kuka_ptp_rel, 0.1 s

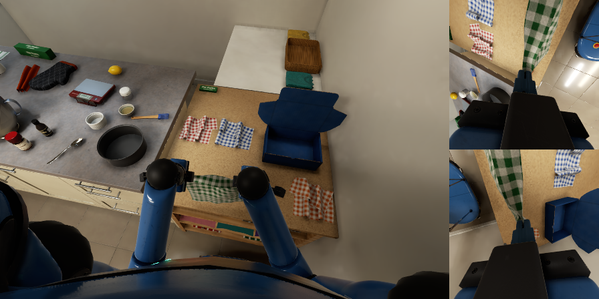R joints -40 -2 134 -17 -112 -59, 393 -26 315, 42 0 -91, 91 0 42, 2. L joints -9 -12 144 -4 -107 -83, 393 187 314, 42 0 -91, -91 0 -42, 1. Torso joints 830. Base. Head 7 56. Camera 101 18 944, 55 6 -83, 12 -99 1

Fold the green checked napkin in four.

R: PTP_REL {A1 -0.24, A2 0.14, A3 -0.14, A4 -0.16, A5 -0.08, A6 0.13}
R: GRIP(0.2)
L: PTP_REL {A1 0.38, A2 -0.08, A3 0.02, A4 0.24, A5 0.10, A6 -0.24}
L: GRIP(0.5)
SET_base({forward 0.0, left 7.7, turn_left 0.04})
